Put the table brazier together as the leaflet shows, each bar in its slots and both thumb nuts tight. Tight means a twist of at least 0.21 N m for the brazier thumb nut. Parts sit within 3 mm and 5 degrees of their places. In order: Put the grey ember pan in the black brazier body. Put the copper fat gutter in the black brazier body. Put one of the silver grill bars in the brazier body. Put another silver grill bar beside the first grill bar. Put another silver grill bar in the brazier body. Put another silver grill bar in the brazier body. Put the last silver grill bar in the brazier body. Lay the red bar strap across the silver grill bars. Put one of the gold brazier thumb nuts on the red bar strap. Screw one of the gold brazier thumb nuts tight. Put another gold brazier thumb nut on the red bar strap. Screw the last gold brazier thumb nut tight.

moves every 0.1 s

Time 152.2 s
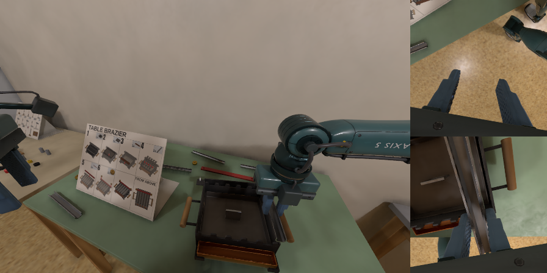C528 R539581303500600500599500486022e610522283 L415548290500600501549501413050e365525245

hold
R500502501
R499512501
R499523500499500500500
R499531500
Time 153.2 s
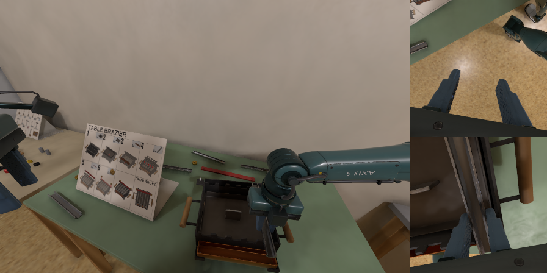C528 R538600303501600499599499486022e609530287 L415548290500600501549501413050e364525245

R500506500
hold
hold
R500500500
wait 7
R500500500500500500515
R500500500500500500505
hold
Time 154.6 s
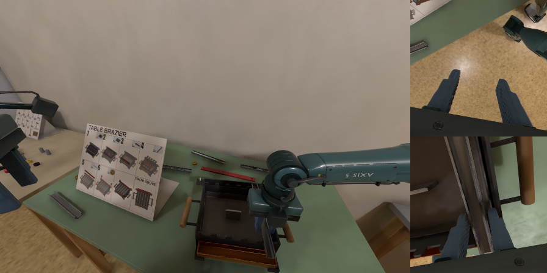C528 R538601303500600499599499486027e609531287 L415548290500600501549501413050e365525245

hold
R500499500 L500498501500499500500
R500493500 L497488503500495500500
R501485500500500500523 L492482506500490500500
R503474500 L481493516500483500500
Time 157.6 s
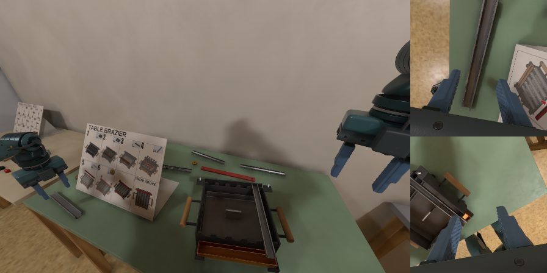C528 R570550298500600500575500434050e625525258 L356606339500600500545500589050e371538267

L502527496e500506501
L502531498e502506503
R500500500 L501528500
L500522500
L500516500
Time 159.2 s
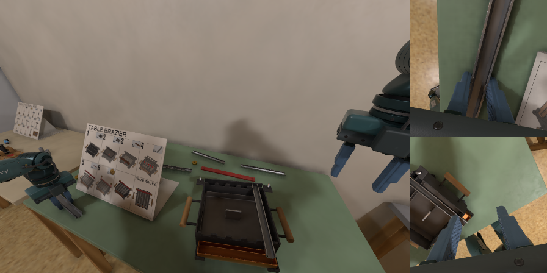C528 R570549298500600500575500434050e625525258 L356622338500600500545500589022e372543269

L500498500
L500492500
L501484499
L507474495
L515467490
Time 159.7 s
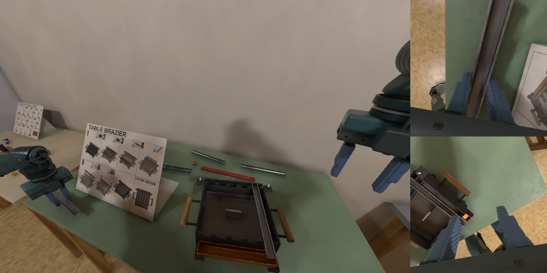C528 R570549298500600499575500434050e625525258 L358614337499600501545500589022e371540266

L525469483
L534475477
L540480474
L543483473
L545486473
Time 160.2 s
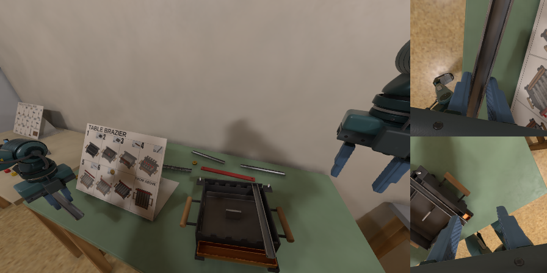C528 R570549298500600499575500434050e625525258 L378602324499600501545500589022e365536252

L547488474
L548489476
L549490477
L550490478500505499500e501495502
L550490480500510499500e503491508
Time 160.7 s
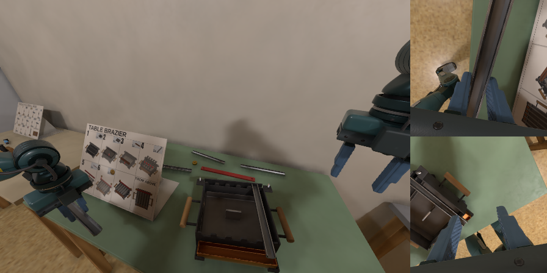C528 R570550298500600499576500434050e625525258 L404597311499600501550499587022e364536248

L549490483499515499500
L547491485499517499500
L544492487499518499500
L542492489500519499500
L540493491500519500500e513487526
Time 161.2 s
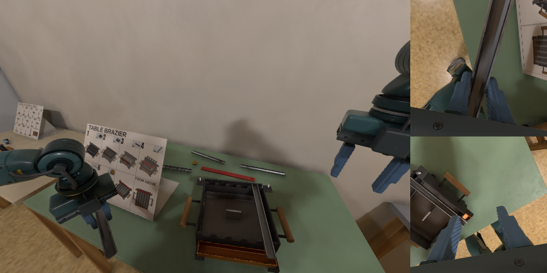C528 R570550298500600499575500434050e625525258 L428592304500600501575499566022e367531258

L539493493500518500500e516486528
L538493495500518499500e518487528
L537492495499518499500
L538492496500519499500
L538493497500518500500
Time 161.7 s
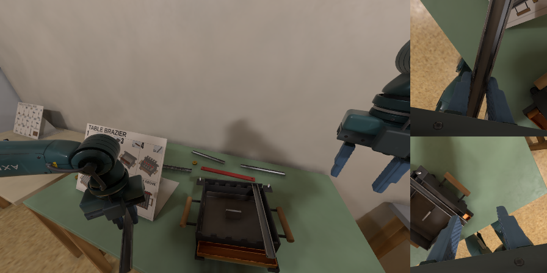C528 R570549298500600500575500434050e625525258 L449588301500600501593500537022e378524274

L538493498500518500500
L539492499500518499500
L541492501500518499500e534489527
L543492502500518500500e539489527
L547491504500518500500e543491527
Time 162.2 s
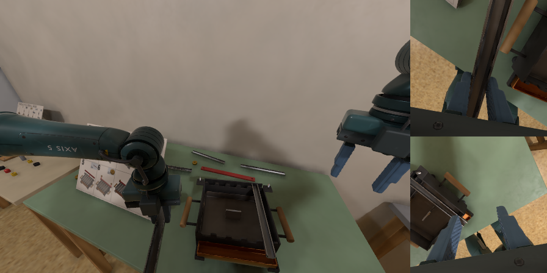C528 R570550298500600499575500434050e625525258 L471584301499600500600500504022e396518289

L550491506500517499500e546495525
L552490508500512499500e548494521
L552491509500507499500
L552491511
L552491513
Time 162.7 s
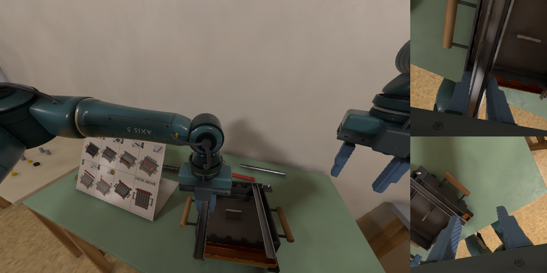C528 R570549298500600500575500434050e625525258 L499579306500600500599500487022e422516300

L551492515501500500500
L551493516
L550495517
L548497517
L537502514
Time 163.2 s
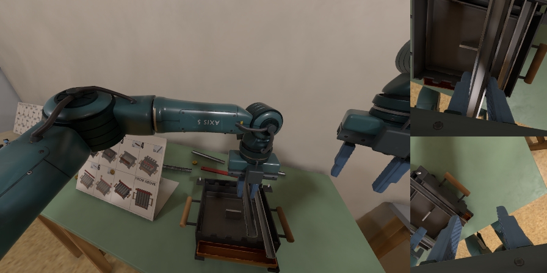C528 R570549298500600500575500434050e625525258 L526577314500600500599500487022e450517302

L525506511
L512506507
hold
hold
hold
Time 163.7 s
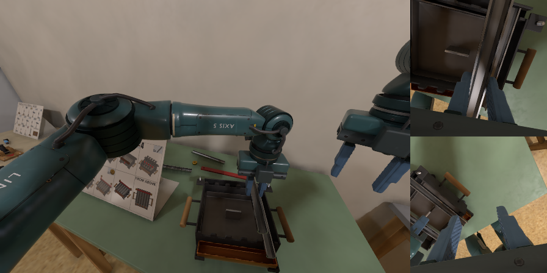C528 R570549298500600500575500434050e625525258 L531579316500600501599500487022e457520301

hold
hold
L498511497
L496523494
L495532494
L497535496
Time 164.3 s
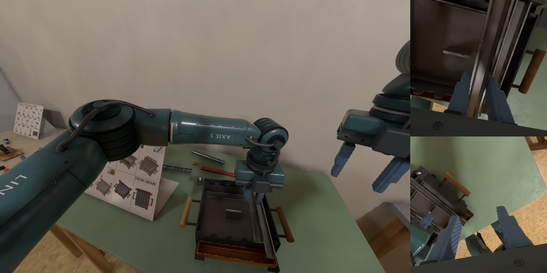C528 R570549298500600500575500434050e625525258 L529587315500600501599500487022e456523302

L498530498
L500521499
L500515500
L500512500
L500507499
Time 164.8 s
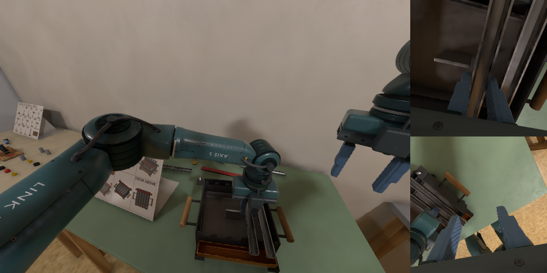C528 R570549298500600500575500434050e625525258 L529599314500600500599500487022e456529303

hold
hold
hold
L500500500500500500515
L500500500500500500505
hold
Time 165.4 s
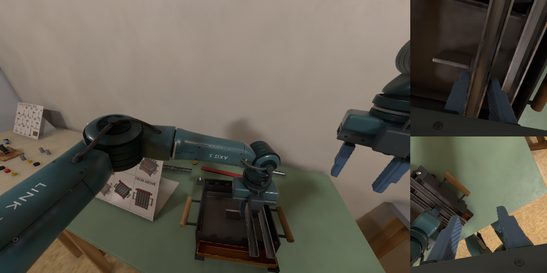C528 R570549298500600500575500434050e625525258 L529600314500600501599500487027e457529303

hold
R500494501500502500500 L500496501
R502484503500506500500 L500489501
R507486510500512500500 L497478500500500499523
R515500522500518500500 L492467498
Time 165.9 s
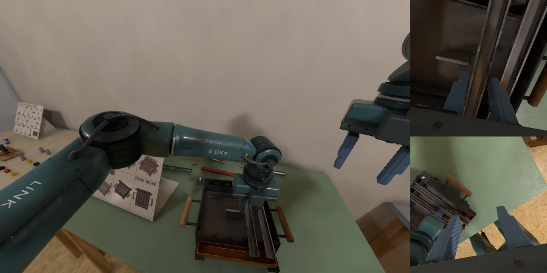C528 R572545300500600500569500428050e624523259 L528595314501600501599499487032e455527303

R521516530500523500500e501504500 L483462497
R522528532500527500500 L470464495
R520533531501529500500 L460469492
R518534529501530500500 L454474490
R518533528501530499500 L452478490500499501500
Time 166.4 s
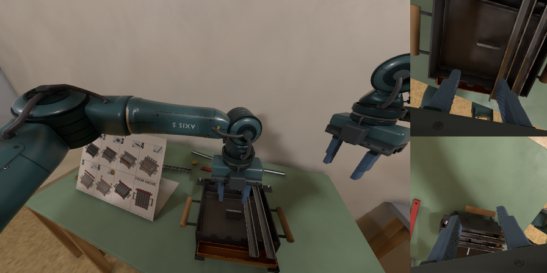C528 R582559316499600499526499403050e625528260 L512577311501600501599499487050e437516302

R518532527501530499500 L450480490500497501500
R518532527501530500500 L449482489499494501500
R517532527501531500500 L449483489499490500500
R517532527501531500500e497501509 L450483489499486500500e451489477
R518533527501530500500 L449483489499483501500
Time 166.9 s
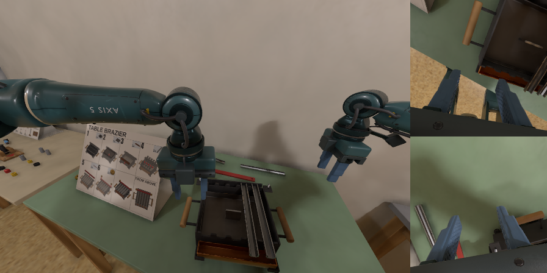C528 R592576330500600499470499405050e624530264 L485567305501600501600499502050e410510294

R519534528501530500500 L450483489499482501500
R518536529500530500500 L450483490500482500500
R518537530500528500500 L449483490500482500500
R518538528501526500500 L449483489499482501500
R515536523501522500500 L449482489499485501500
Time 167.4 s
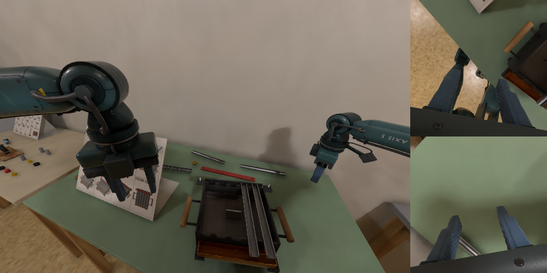C528 R603595345500600499426499433050e620533273 L458558299501600502594498534050e386510276

R509530515501516500500 L450482490499489501500
R504520508501509500500 L449483490499493501500
R502509504 L449483489
R500502501 L449484489e476516462
L449486489
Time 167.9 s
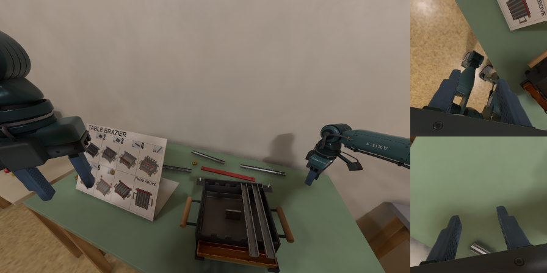C528 R606605349500600500416500446050e618536277 L431549293501600501590498544050e370518256

L455493491
L465501493
L479505496
L491504498
hold
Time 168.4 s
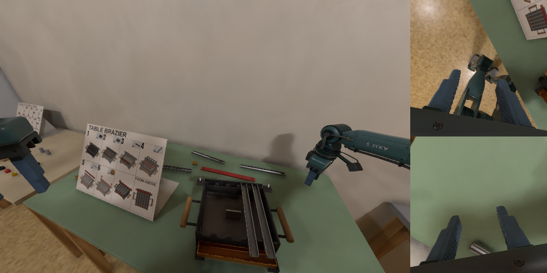C528 R606605349500600500416500446050e618536277 L415548290501600501590499544050e364526245

L500500500500499500500
hold
hold
B500501504
B500505516
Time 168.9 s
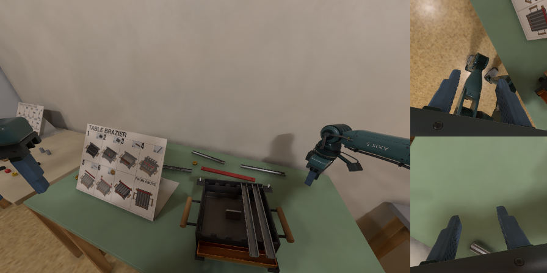C528 R606605349500600500416500446050e618536277 L415548290501600501589499545050e364526245

B499511532
B499517548
L498501500 B499521560
B499523567
B498524568
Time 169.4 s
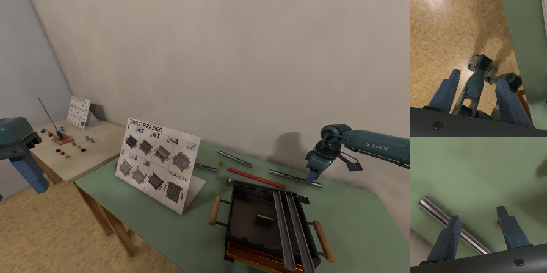C528 R605605349500600500416500445050e618536277 L415548290501600501589499545050e364526245

B498523565
B498520557
B499515545
B499510530
B500504514
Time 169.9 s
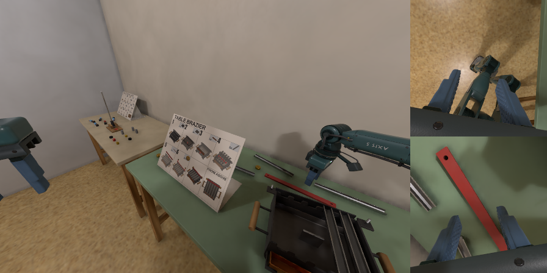C528 R606605349500600500416500446050e618536277 L415548290501600501589498545050e365526245

B502502510
B506502521
B510505538
B513507553
B515509563
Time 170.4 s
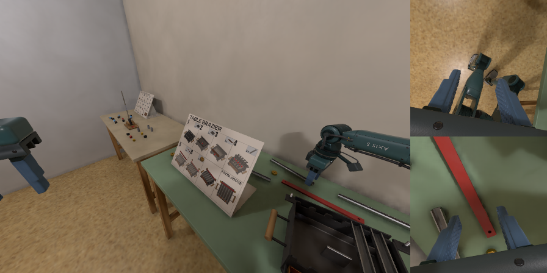C528 R606605349500600500416500445050e618536277 L415548290501600501589499545050e364526245

B516510568
B516510568
B516509564
B514508555
B510506542
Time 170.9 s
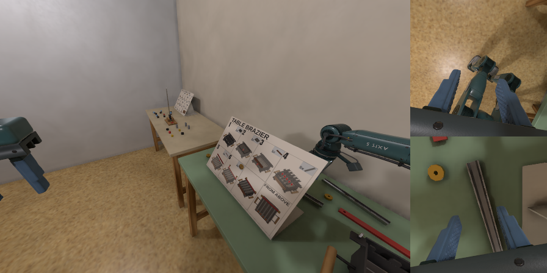C528 R606605349500600500416500445050e618536277 L415548290501600501589499545050e364526245

B506504526
B502501510
hold
hold
hold
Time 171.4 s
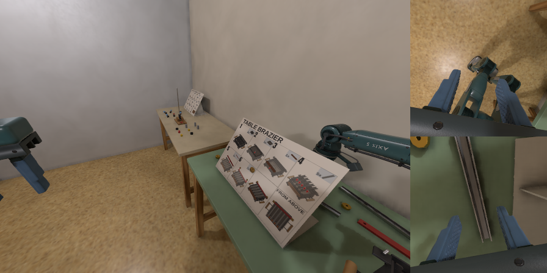C528 R606605349500600500416500446050e617536277 L415548290501600501589499545050e364526245

hold
R503508498500501500494
R506518495
R505528495
R502532498
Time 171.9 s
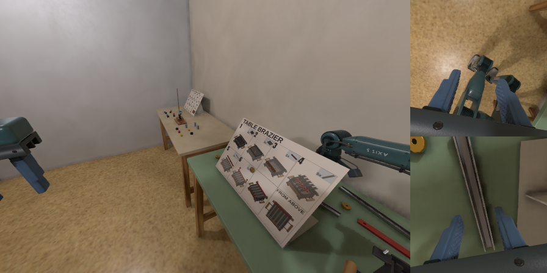C528 R607612348500600500416500446044e618538277 L415548290501600501589499545050e364526245

R501529500
R500522500
R500516500
R500512500
R500507500
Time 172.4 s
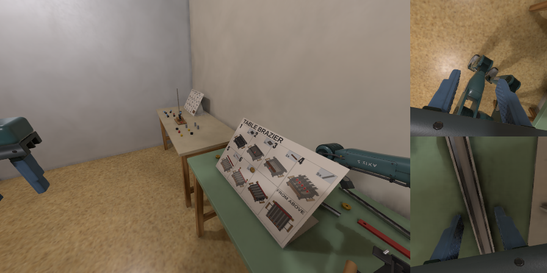C528 R607623348500600500416500446044e617542278 L415548290501600501589499545050e364526245

R500502500500501500500
hold
hold
R500500500500500500460
R500500500500500500460
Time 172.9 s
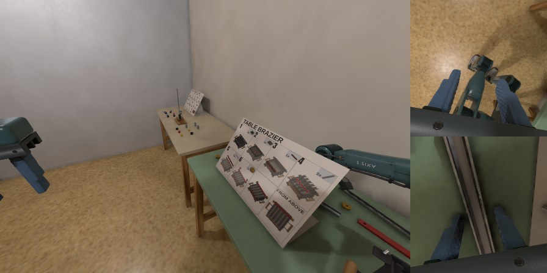C528 R607624348500600500415500447039e617543279 L415548290501600501589499545050e364526245

R500500500500500500460
R500500500500500500466
hold
hold
R500497500
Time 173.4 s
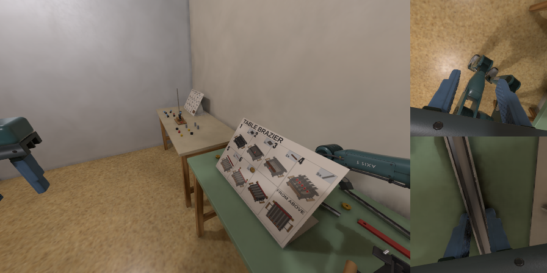C528 R607624348500600500415500447022e617543279 L415548290501600501589499545050e364526245

R500491500
R501482500
R500474500
R500470500
R500472500
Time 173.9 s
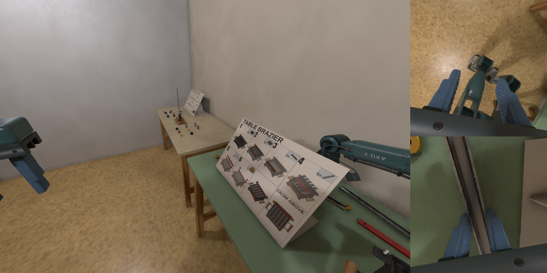C528 R608612348500600500415500447022e618539276 L415548290501600501589499545050e364526245

R500481500
hold
R500498500
hold
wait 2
B499499499
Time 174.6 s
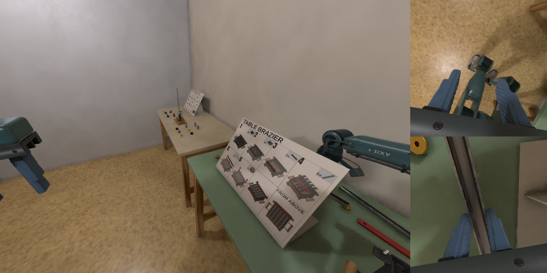C528 R608609348500600500415500447022e619538276 L415548290501600501589499545050e364526245

B492496491
B480489476
R501499498501500500500 B466483461
B455478450
B450475444
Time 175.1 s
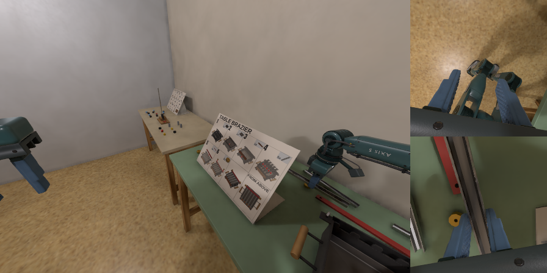C528 R608609347500600500415500447022e616538281 L415548290501600501589499545050e362526244

B450475444
B456478450
B466483460
B479490475
hold
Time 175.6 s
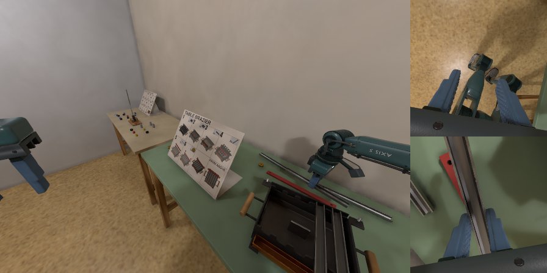C528 R607609348500600501415500447022e618538276 L415548290500600501589499545050e363526245

hold
hold
hold
hold
hold
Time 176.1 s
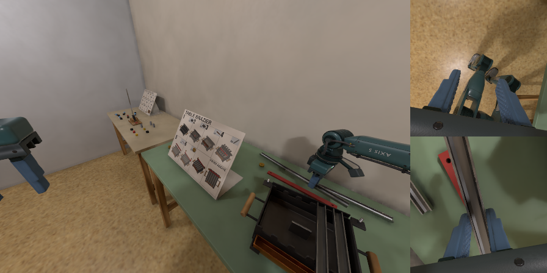C528 R607609348500600500415500447022e619538275 L415548290501600501589499545050e364526245

hold
R500486500500494500500
R499472499500487500500
R495459496500479500500
R490453493500472500500
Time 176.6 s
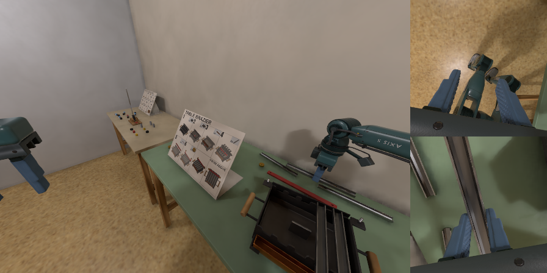C528 R606596347500600500430500428022e620536274 L415548290501600501589499545050e364526245

R482456489500468500500
R474466485499467499500
R468478481499467499500
R465487479500467500500
R464493479500467501500e502496495
